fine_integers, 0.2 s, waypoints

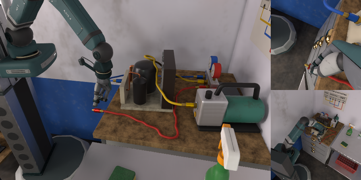R 441 -259 256, -41 -46 -79, 39 70 -60, 0, tips 15 39 125, 17 50 125, 6 43 74. Base. Camera 612 -918 735, 0 85 -53, 100 -1 -2
44126,-25906,25582,-7425,-26277,8413,0,1450,3883,12530,1711,4997,12510,622,4344,7391,0,0,0

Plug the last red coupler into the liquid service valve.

44341,-25882,25511,-6820,-26764,8549,0,1550,3833,12480,1661,5547,12610,623,4346,7405,-10,0,0
